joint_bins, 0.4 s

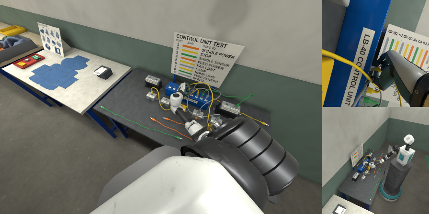R joints 7 21 66 -63 -54 29, 434 -566 104, -20 -91 -36, 96 -26 11, 2, tips 14 35 105, 19 58 108, 6 46 62, -10 43 55, -22 42 50. Torso joints 438. Base. Head -33 55. Camera 51 -42 730, 48 -31 -82, -54 -84 0

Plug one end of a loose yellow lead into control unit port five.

129 128 115 115 133 149 0 128 128 128 128 128 128 128 128 128 128 128 128 128 128 128 128 128 128 128 128 128
